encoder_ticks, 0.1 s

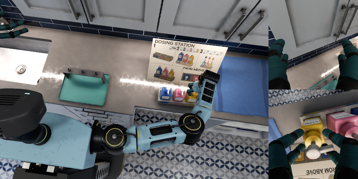R joints 84 80 -107 64 -80 69 83, 411 -615 152, 0 0 -100, 18 98 0, 37, tips 19 -27 131, 19 27 131, -19 26 131, -19 -26 131. L joints 39 57 11 137 -103 76 -68, 452 215 601, 84 -49 -24, -50 -86 0, 112, tips 19 66 131, 19 -66 131, -19 -66 131, -19 66 131. Torso joints 919. Base. Camera 29 -307 1201, 32 4 -95, 13 -99 0
3006,2954,827,2771,1135,2832,2990,37,19,-27,131,19,27,131,-19,26,131,-19,-26,131,2488,2693,2179,3606,871,2915,1275,112,19,66,131,19,-66,131,-19,-66,131,-19,66,131,919,0,0,2048

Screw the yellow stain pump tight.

2990,2953,847,2769,1131,2835,2625,37,19,-27,131,19,26,131,-19,27,130,-19,-27,131,2488,2693,2178,3606,871,2915,1275,112,19,66,131,19,-66,131,-19,-66,131,-19,66,131,919,0,0,2048
